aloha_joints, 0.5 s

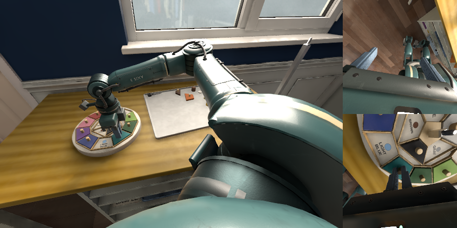R joints 100 47 -108 102 -86 78 8, 463 -215 47, 0 0 -100, 72 -69 0, 9. L joints 12 140 24 99 -32 108 -154, 276 312 423, 0 0 -100, 0 -100 0, 110. Torso joints 371. Base. Head -52 40. Camera 81 -67 443, 47 -60 -64, -79 -61 0
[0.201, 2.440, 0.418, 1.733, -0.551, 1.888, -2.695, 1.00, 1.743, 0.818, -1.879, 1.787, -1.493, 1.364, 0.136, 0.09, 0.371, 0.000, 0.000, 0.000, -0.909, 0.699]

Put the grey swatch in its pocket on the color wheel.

[0.201, 2.440, 0.418, 1.733, -0.551, 1.888, -2.695, 1.00, 1.750, 0.819, -1.875, 1.789, -1.488, 1.371, 0.137, 0.22, 0.371, 0.000, 0.000, 0.000, -0.908, 0.698]
